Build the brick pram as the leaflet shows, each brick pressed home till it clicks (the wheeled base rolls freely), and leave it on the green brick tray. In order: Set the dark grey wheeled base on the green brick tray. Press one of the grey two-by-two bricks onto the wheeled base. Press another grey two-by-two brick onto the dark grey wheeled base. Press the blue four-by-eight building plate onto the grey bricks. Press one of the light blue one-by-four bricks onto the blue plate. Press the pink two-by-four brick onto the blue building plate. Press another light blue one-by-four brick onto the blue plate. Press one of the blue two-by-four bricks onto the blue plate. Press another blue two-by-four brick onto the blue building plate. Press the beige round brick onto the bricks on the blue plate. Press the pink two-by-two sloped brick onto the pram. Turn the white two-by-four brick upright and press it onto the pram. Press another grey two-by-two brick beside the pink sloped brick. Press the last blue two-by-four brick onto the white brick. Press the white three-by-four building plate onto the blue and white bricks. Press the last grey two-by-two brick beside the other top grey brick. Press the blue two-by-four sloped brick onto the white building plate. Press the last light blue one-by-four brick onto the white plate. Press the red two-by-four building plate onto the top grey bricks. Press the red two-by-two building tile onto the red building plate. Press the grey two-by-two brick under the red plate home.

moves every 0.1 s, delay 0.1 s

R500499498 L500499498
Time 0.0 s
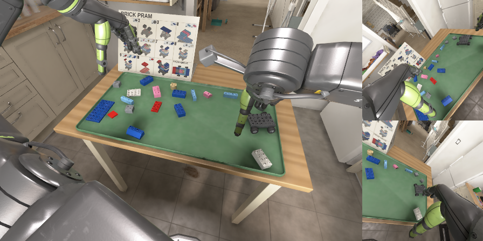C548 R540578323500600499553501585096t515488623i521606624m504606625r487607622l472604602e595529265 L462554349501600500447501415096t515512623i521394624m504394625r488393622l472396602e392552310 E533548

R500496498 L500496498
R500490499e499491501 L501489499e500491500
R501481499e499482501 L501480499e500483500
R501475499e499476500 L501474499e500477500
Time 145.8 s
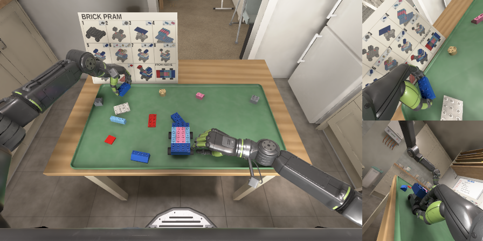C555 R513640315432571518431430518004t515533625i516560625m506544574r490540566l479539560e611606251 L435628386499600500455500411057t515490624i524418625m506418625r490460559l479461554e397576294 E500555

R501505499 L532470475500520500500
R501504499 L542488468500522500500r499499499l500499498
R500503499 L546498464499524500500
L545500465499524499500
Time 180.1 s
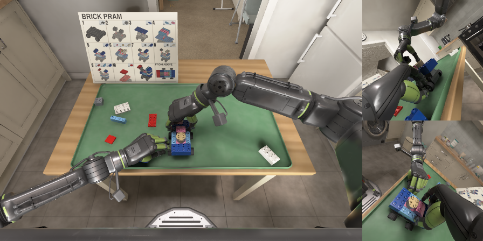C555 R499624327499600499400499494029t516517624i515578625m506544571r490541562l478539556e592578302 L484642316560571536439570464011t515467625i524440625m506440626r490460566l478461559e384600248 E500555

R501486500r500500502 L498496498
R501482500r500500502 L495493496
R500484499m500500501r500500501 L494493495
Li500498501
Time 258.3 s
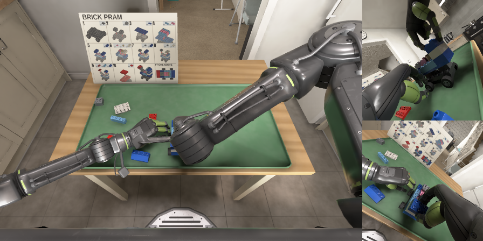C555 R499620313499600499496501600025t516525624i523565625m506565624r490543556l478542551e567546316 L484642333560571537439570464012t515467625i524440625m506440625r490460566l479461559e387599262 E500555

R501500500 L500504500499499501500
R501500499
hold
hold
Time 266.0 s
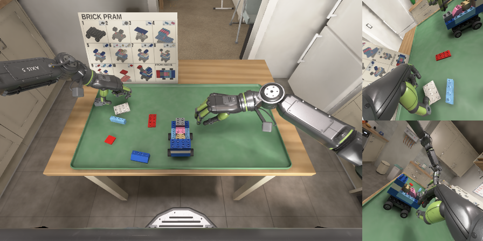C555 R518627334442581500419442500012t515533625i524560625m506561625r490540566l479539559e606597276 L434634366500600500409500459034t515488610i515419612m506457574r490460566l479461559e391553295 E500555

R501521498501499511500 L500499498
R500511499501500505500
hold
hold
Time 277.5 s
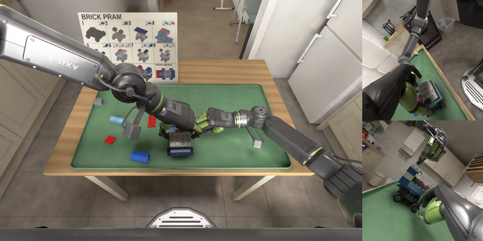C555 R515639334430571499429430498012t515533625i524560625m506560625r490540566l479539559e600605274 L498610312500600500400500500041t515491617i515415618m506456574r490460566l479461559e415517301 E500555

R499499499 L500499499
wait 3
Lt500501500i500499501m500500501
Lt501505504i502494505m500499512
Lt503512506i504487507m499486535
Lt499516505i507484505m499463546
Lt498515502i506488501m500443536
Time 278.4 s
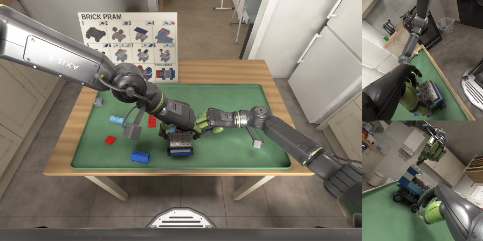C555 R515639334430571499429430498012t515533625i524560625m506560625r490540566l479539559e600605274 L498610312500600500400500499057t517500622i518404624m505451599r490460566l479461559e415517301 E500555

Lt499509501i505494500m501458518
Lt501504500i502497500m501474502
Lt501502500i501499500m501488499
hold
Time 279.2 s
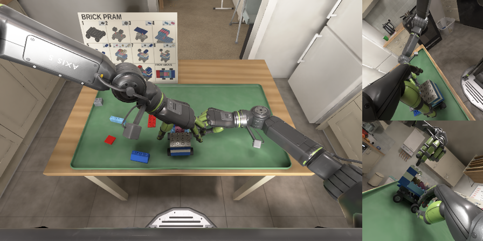C555 R515637333430571499429430498012t515533625i524560625m506560625r490540566l479539559e601604274 L498608312500600500400500500096t516510624i523397625m506396625r490460566l479461559e413516300 E500555

R500490472 L468490516500499499500t500487500i500510499m500512500
R499494464 L455494523500498499500t500488500i500509499m500512500
R499499464e516496479 L448497528500498500500t500487500i500511500m500512500
R500505476500499500500 L446500529t500493500i500513500m500512500
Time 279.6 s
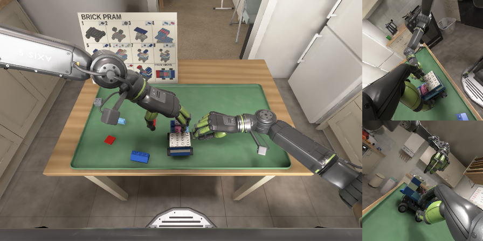C555 R515634322430572499428430498012t515533625i524560625m506560625r490540566l479539559e608602265 L483605320501600500400501498064t515492624i523412625m506413625r490460566l479461559e395526293 E500555

R500509490 L447500529500498501500t500495500i500506500m500505500
R500507497 L447500530t500497500i500505500m500505500
R500502499 L447499530501498501500t500497500i500503500m500503500
L447499529501498500500t500497500m500503500
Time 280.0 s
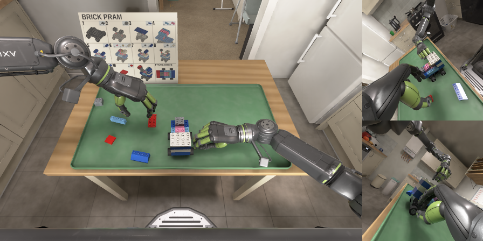C555 R515637317430572499428430497012t515533625i524560625m506560625r490540566l479539559e609603263 L460605333500600499400500495048t515485624i523422625m506422625r490460566l479461559e384534284 E500555

L448499528500498500500t501492499i500504499m500504499r500500499
L448499528500497501500t500498500i500501500m500501500r499500500
L448499529t500492499i500504500m500504499r500500499l500500499
L448499529500498501500t499503501i500499501m500499501r500500501l500500501
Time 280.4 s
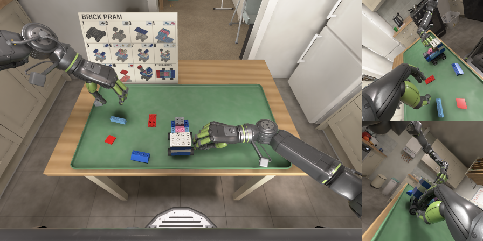C555 R515637317430572499428430497012t515533625i524560625m506560625r490540566l479539559e609603264 L437605346500600500400500491039t515480624i523425625m506425625r490460565l479461559e381539282 E500555

L447500529500498501500
L448502529501498501500l500500501
L451508527501498501500m500499500
L466527519500498501500
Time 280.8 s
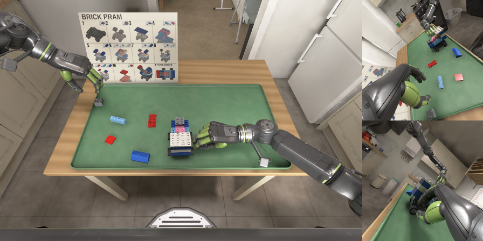C555 R515637317430572499428430497012t515533625i524560625m506560625r490540566l479539559e609603263 L414606358500600500401500489042t514482625i523425626m506425626r490460566l478461560e385544288 E500555

L482546510500498501500
L493551504501498501500e511524513
L498545501501498501500
L501532499
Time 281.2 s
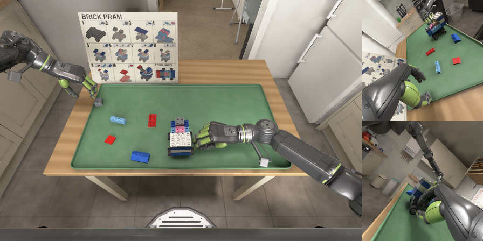C555 R515637317430572499428430497012t515533625i524560625m506560625r490540566l479539559e609603263 L406625362500600500401500486043t514482625i523425626m506424625r490460566l478461560e390554293 E500555

L501520498
L501508499
hold
hold
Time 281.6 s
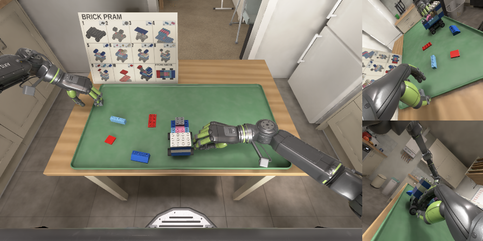C555 R515637317430572499428430497012t515533625i524560625m506560625r490540566l479539559e609603263 L406633362500600500401500486043t514482625i523425626m506424625r490460566l478461560e391557294 E500555

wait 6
R501499499 L501498498
hold
hold
hold
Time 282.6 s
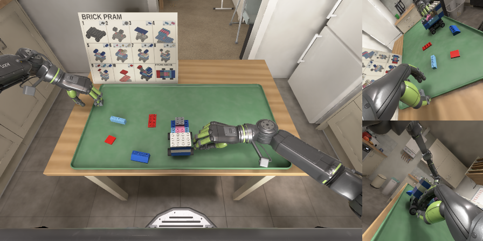C555 R515637317430572499428430497012t515533625i524560625m506560625r490540566l479539559e609603263 L406633362499600500401499486043t514482625i523425626m506424625r490460566l478461560e391557294 E500555

R501499500 L504498504500497499500t501510500i500489500m500489500
L507498512500493498500t501512500i500487500m500487500
L510499521501486495500
L513499528503479493500
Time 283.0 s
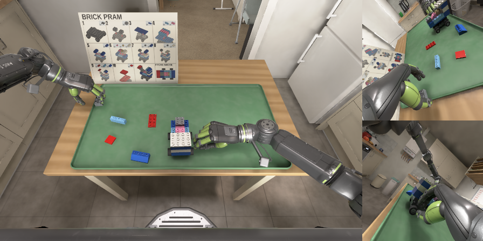C555 R516637318430572499428430497012t515533625i524560625m506560625r490540566l479539559e609603263 L409632368503600501403503475065t515493625i523413626m506413625r490460566l478461560e393559296 E500555

L514499531504477492500
L514500531504478491500
L510505521503485494500
L505509510503492497500
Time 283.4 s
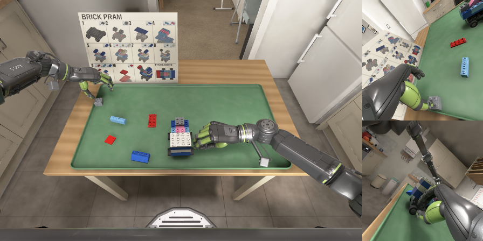C555 R516637317430572499428430497012t515533625i524560625m506560625r490540566l479539559e609603263 L414634380513599507416515448067t515494625i523412626m506412625r490460566l478461560e397564298 E500555

L502509503
L501509500
L501507499500500500500
L501505498
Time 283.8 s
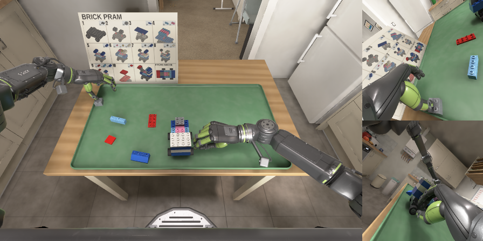C555 R516637317430572499428430497012t515533625i524560625m506560625r490540566l479539559e609603263 L415638381514599509418517446067t515494625i523412626m506412625r490460566l478461560e399567299 E500555

L503502496
L505500494
L508500490
R500499499 L511500487
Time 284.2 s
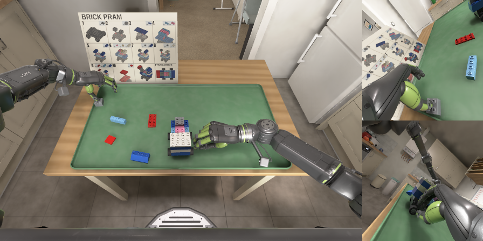C555 R516637317430572499428430497012t515533625i524560625m506560625r490540566l479539559e609603263 L417638380514599509418517446068t514495625i523412626m506412625r490460566l478461560e396566297 E500555

L512500485t501500500
L512500484t501500499
L511500486
L510500488t502501500
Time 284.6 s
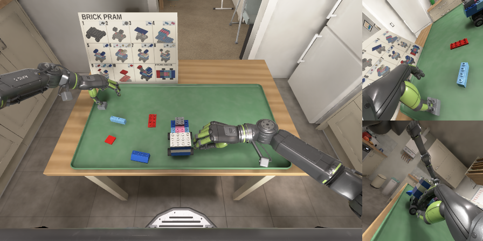C555 R516637317430572499428430497012t515533625i524560625m506560625r490540566l479539559e609603264 L421639374514599509418517446067t514494624i523412626m506412625r490460566l478461560e390562292 E500555

L508499490t502501500
L506499492
L504496495
L502491498
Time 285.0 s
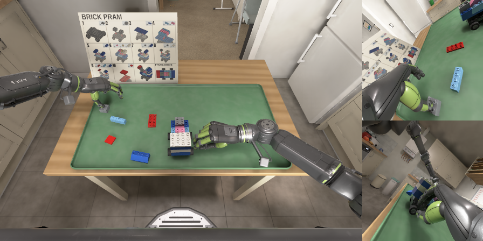C555 R516637317430572499428430497012t515533625i524560625m506560625r490540566l479539559e609603263 L424638371514599509418517446068t516495624i523412626m506412625r490460566l478461560e388561290 E500555

L500487499
L500486499t499500501
L500491499
hold
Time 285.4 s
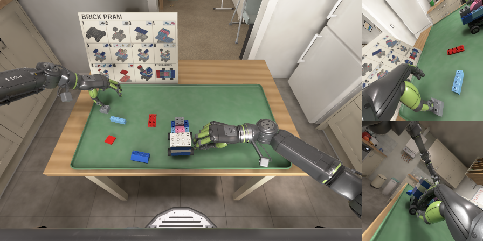C555 R516637317430572499428430497012t515533625i524560625m506560625r490540566l479539559e609603263 L424634371514599510418517446068t515495625i523412626m506412625r490460566l478461560e387558289 E500555

Lt500499500
L501498499
hold
L500498499t500497500i500504500m500506500
L499495498500502501500t500490500i500510500m500512500
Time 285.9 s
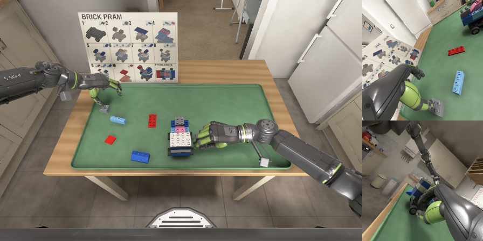C555 R516637317430572499428430497012t515533625i524560625m506560625r490540566l479539559e609603263 L424634371514599509418517446066t515494625i523413626m506413625r490460566l478461560e386558289 E500555

L496492496499505502500t500490500i500510500m500512500
L492494493497512505500t500491500i500504500m500505500
L490498490496520508500t500498500i500504500m500503500
L489500489497523509500t499498500m500501500
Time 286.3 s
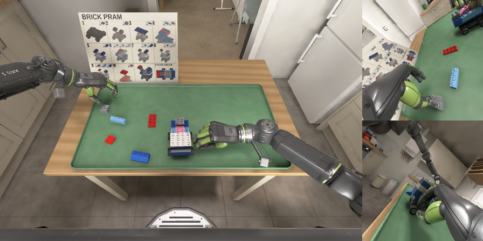C555 R516637318430572499428430497012t515533625i524560625m506560625r490540566l479539559e609603264 L421632369508600504409509461046t516484625i523422626m506423625r490460566l478461560e389557292 E500555

L489500489498523508500t500495499i500505499m500504499r500500499l501500499
L491500491498518506500t500499500i500501500m500501500r500500499l501500500
L494499493499511503500m500499500r499500500
L497499495499505502500t500501500r500500501
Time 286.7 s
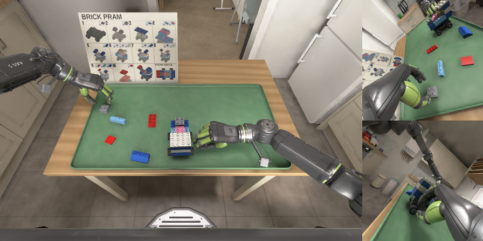C555 R516637317430572499428430497012t515533625i524560625m506560625r490540566l479539559e609603263 L416633365500600500401500486042t515482625i523425626m506425625r490460566l479461560e393557296 E500555

Lm500499500
L501499499500500500500
hold
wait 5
L500504499500505500500
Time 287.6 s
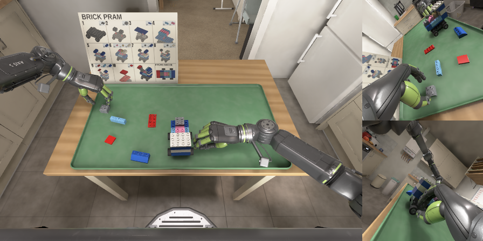C555 R516637317430572499428430497012t515533625i524560625m506560625r490540566l479539559e609603263 L416633364500600500401500487043t515482624i523424626m506424625r490460566l479461560e393557296 E500555

L499509499500511500500
L500512499500514500500
L500512499500513500500
L500513498500510500500
